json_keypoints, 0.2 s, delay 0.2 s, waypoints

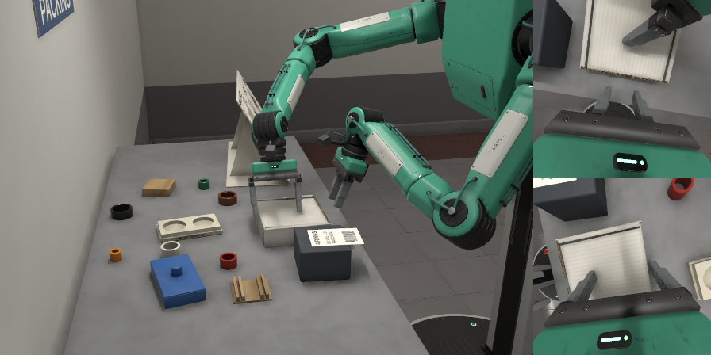R 616 0 861, -2 38 -93, 100 0 -2, 100. L 465 -3 876, 32 0 -95, 1 -100 0, 40. Base. Camera 841 1317 1494, -14 -92 -38, -99 16 -2
{"right": {"points": [618.2, -45.4, 972.6, 556.4, 0.0, 862.6, 676.0, -0.5, 860.3]}, "left": {"points": [426.0, -3.0, 989.2, 464.9, -32.5, 875.6, 464.3, 27.2, 875.6]}, "base": [0.0, 0.0, 0.000]}

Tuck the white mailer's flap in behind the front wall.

{"right": {"points": [623.5, -47.3, 996.7, 562.7, -2.6, 886.0, 682.2, -2.9, 884.7]}, "left": {"points": [420.5, 14.9, 986.5, 470.1, -2.1, 874.5, 480.3, 55.5, 886.2]}, "base": [-0.1, -0.1, 0.000]}
